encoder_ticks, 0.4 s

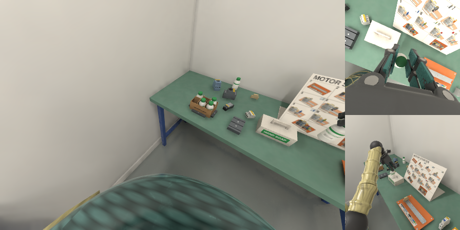R joints 146 87 60 127 88 92 47, 577 -486 249, 43 -7 -90, -16 -99 0, 27. Torso joints 468. Base. Camera 126 23 557, 65 22 -73, 33 -95 0
3705,3042,2731,3487,3046,3092,2584,27,468,0,0,2048

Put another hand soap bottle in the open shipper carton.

3676,2906,2715,3510,3065,3020,2737,21,468,0,0,2048
